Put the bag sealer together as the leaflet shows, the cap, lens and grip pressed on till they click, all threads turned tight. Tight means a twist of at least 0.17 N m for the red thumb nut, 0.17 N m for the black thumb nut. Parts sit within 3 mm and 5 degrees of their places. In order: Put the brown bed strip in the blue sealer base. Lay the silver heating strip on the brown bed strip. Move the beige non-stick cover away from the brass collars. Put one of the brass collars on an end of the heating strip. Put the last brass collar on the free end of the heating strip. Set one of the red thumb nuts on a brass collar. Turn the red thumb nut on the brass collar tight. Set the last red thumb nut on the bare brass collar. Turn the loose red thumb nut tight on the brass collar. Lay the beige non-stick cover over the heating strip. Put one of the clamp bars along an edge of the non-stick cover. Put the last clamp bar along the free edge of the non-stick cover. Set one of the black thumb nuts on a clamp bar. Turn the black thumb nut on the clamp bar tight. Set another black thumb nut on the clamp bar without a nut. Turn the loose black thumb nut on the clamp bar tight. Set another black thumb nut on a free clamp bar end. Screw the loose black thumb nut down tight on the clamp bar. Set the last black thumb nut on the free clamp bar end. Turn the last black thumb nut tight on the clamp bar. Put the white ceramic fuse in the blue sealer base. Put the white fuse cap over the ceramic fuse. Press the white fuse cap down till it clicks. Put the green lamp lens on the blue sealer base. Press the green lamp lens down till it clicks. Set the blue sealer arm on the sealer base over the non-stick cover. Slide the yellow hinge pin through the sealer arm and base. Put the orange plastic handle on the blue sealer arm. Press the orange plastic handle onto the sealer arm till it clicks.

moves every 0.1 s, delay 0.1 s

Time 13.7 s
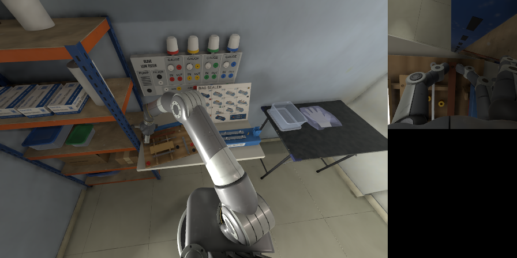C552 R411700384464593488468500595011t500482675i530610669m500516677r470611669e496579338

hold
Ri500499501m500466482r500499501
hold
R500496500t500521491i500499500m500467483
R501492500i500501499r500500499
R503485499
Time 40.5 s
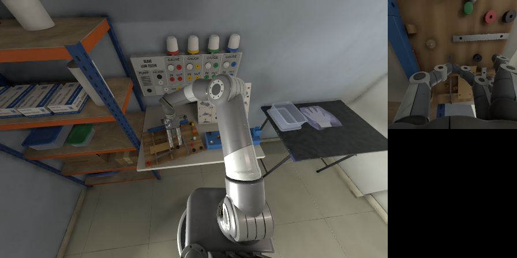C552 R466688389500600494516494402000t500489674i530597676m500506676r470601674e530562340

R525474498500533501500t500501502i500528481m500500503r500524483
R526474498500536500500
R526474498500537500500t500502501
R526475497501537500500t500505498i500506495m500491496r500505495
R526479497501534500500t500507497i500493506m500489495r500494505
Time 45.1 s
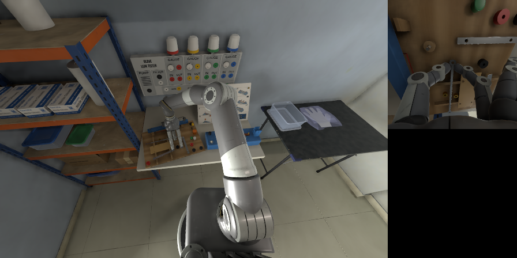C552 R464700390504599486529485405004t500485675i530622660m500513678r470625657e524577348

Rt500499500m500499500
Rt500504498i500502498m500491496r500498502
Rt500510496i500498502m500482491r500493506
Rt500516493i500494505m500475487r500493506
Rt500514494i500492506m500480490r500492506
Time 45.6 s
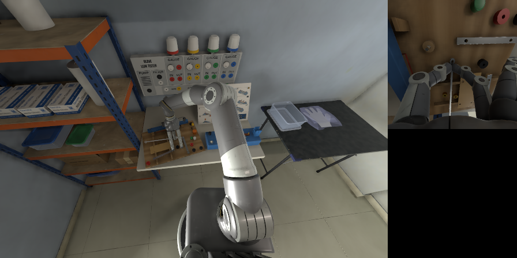C552 R464701390504599485529485405000t500489674i530619662m500505675r470620661e524577348

Ri500492506m500483492r500492506
Rt500500501i500509492m500500501r500506495
Rt500501500i500511491m500498500r500505497
Rt500502500i500510492m500496499r500502498
Rt500503499i500504497m500493497
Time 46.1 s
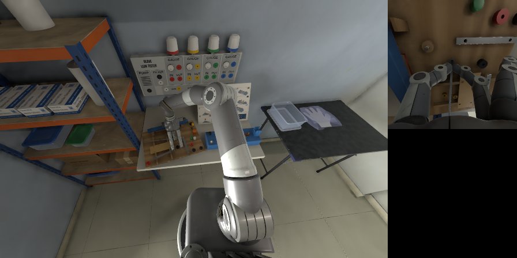C552 R464701390504599485529484406000t500488675i530617664m500508677r470620661e524577348

Rt500504499i500501499m500492497r500498501
Rm500493497r500502498
R501501500t500502499m500495498r500505496
R501499500i500499501
R500497500t500503499i500498502m500494498
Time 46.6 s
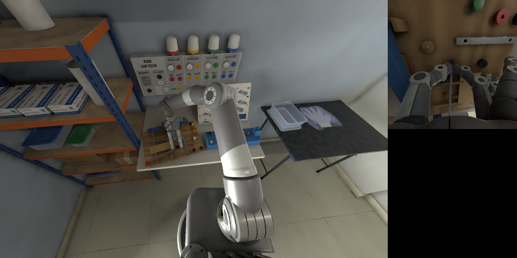C552 R464701390505599485529484406000t500488675i530618663m500507677r470614666e524577348

R500494500i500498501m500493497
R500490500t500505498i500500499m500492497
R500487500t500506498i500500499m500491496r500503498
R500485500i500495503m500490496r500502498
R500485500t500507497m500489495r500501499
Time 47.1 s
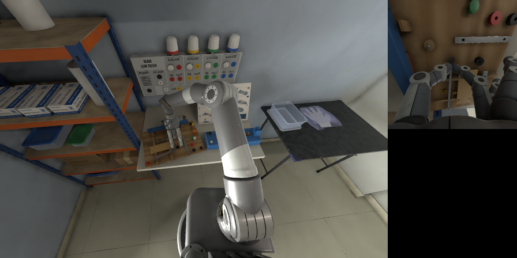C552 R464695390505599485529484406000t500488675i530615664m500507677r470616665e525573346

R500489500t500508497i500495504m500488495r500499500
R500492500t500509496i500495504m500487494r500495503
Rt500510496i500494504m500486493r500494504
Rm500484493r500492505
Rt500507498i500492505m500490496r500492505
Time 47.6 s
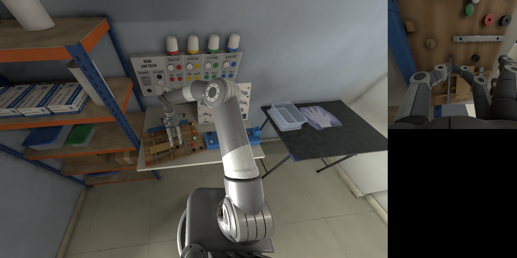C552 R464691390505599485529484406000t500489675i530606670m500506677r470610668e525571345

Rt500500499i500492505m500499500r500492505
Rt500500499i500495503r500493504
R500500499500501501500t500499499i500502498m500501499r500499500
R501501499501501503500t500495500i500513492m500507500r500512492
R502502500502501507500t500492501i500520486m500511501r500522485
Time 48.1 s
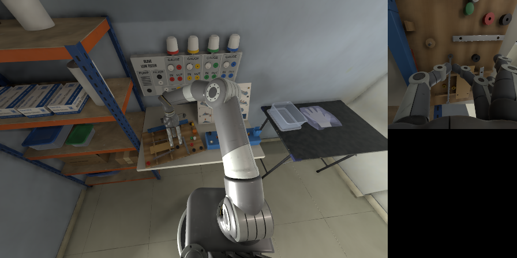C552 R464692390502599486528485405000t500486675i530604672m500509677r470605671e527571345

R502503500502501510500t500492501i500520485m500511501
R502504499502501511500m500507501r500511491
R502504499502502510500t500498500m500503500r500505496
R501503499501501508500i500503498
R501502500501500506500m500499500
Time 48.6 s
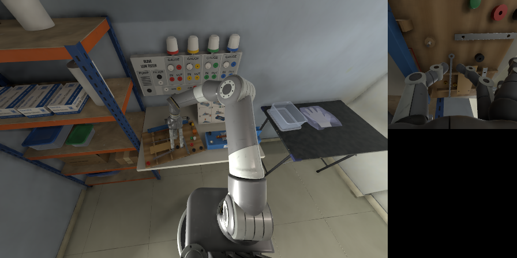C552 R464693390485598489528494404017t500479676i530624657m500519678r470625657e538570346

R501501500500500504500
hold
hold
hold
R500504500
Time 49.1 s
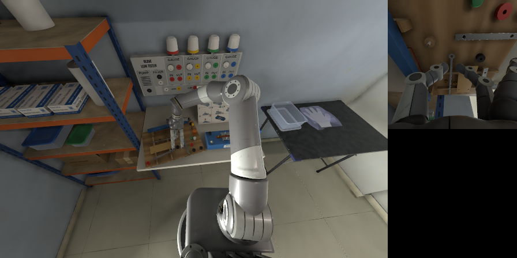C552 R465694389481598489528495404016t500479676i530625657m500518678r470625657e541570346

R500507500
R500511500
R500513500
R500513499
R500510499501501500500
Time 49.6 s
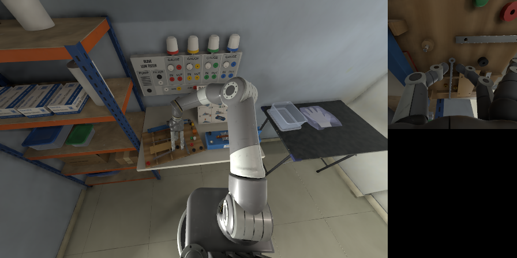C552 R465700389481598489528494404016t500479676i530625657m500518678r470625657e540574348

R500506500
R500504499
hold
Rt500502501m500496500
Rt500503501m500495500
Rm500495500
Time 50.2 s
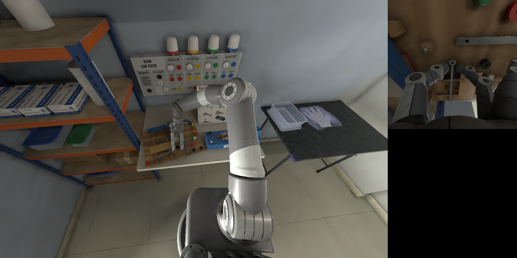C552 R464701390481598491527496404012t500481675i530625657m500517678r470625657e540574348

Rt500504501m500495500
R501504498t500504500m500495500
Rt500505500m500495500
Rt500506500m500495500
Rt500503499i500499501m500495498
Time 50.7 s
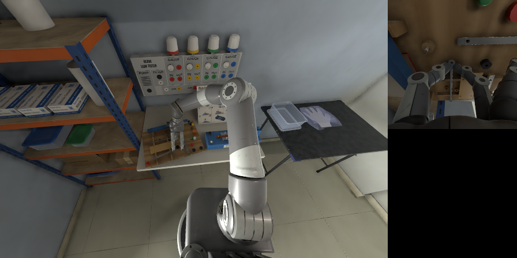C552 R464700390481598491527497404003t500484676i530625657m500510679r470625657e540573348

R501505497498500499500t500509496i500496503m500485493r500496503
Rt500515493i500493506m500476487r500492506
Rt500517492i500493506m500475486r500490508
Ri500492506m500477488r500493505
Rt500512495i500492506m500482491r500497502
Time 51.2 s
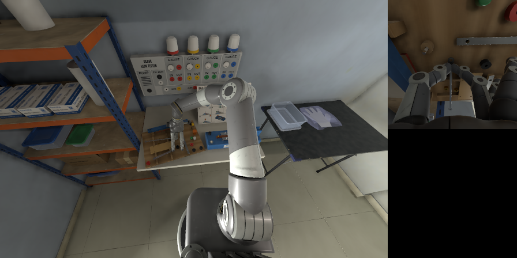C552 R464701390482598491527496404000t500487674i530618663m500504676r470612667e540574348

Rt500513494i500492506m500481490
Rt500514494i500492505m500480489r500502499
Rt500515494i500492505m500479489
Rr500502499
Rt500514494i500495503
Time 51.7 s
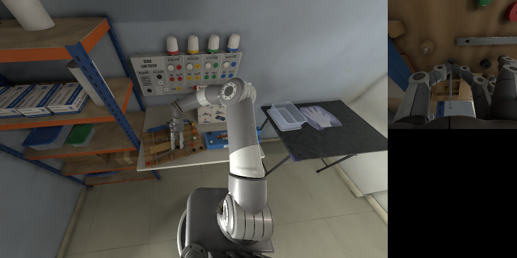C552 R464701390482598490527496404000t500487675i530606671m500505676r470609670e539574348

Rt500509496i500502498m500487493r500504497
Rt500499500i500513491m500502499r500505496
Rt500492501i500516489m500513501r500512490
Rt500491502i500516489m500513502r500512490
Rt500490502i500511492
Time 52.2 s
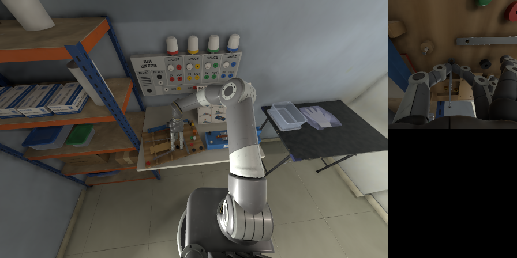C552 R464701390482598490527496404002t500486674i530616664m500511676r470611668e539574348

Rt500490502
Rt500490502r500506495
Rt500489503
hold
Rt500490504
Rt500490504r500506495
R500502501t500489504
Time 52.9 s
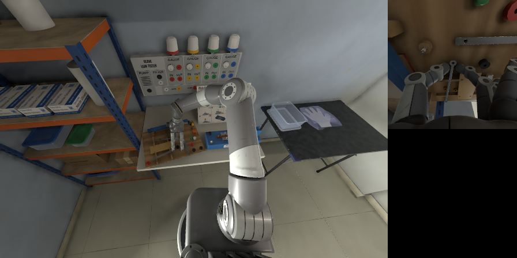C552 R464701389482598490527495404014t500481674i530624658m500518678r470616664e539574348

R500501501501500501500t500489504
R500500500503500502500t500490504r500505496
R501499500503500502500r500505496
R500498500503500502500t500495502r500505496
Rt500498501
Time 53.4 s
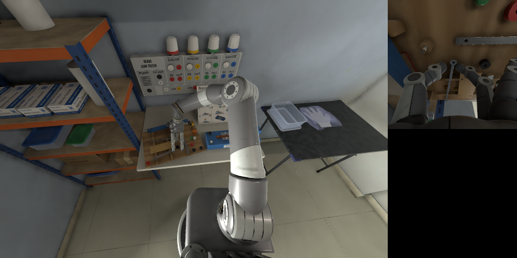C552 R465700389479598494527500404023t500472678i530624658m500518678r470623659e541571347

Rt500504499
Rt500507498
hold
Rt500505498
R501500499500501500500
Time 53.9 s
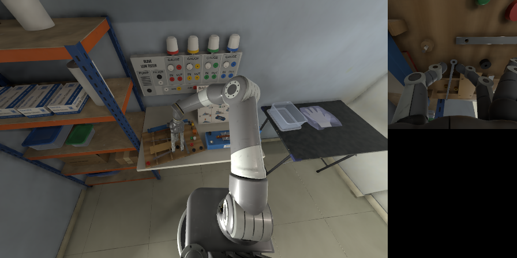C552 R464700389479598495527501404018t500477677i530624658m500518678r470625657e542571347

R501501499500502500500
R501502499500503501500
R501503498
R501503499500501500500
R500503500
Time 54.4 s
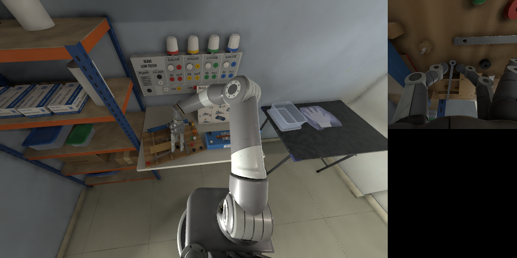C552 R465701389478597496524501403017t500478676i530624658m500518678r470625657e542571346

hold
hold
Rt500505500m500495500
hold
Rm500495500
Rt500505500m500495500
